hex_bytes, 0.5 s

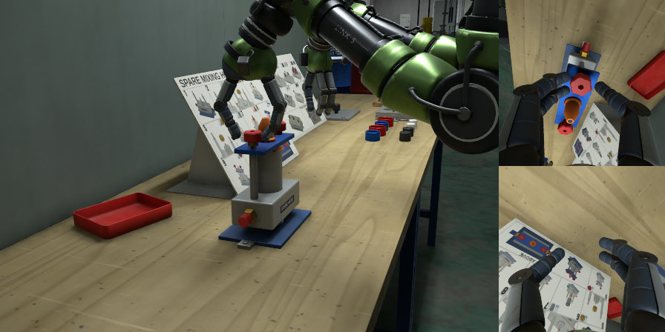R 161 190 1229, 0 100 -1, 34 -1 -94, 51, tips 0 -35 145, 12 33 147, -12 33 147. L 0 167 840, 1 100 0, -98 1 20, 36, tips 0 28 146, 12 -25 147, -12 -25 147. Base. Camera 365, -1 26 96, 100 3 0

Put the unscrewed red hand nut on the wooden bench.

80080080080080080098D8008008008008008008008008007FC7FC817800800800E968007907ED8008577F08008577F0800800800
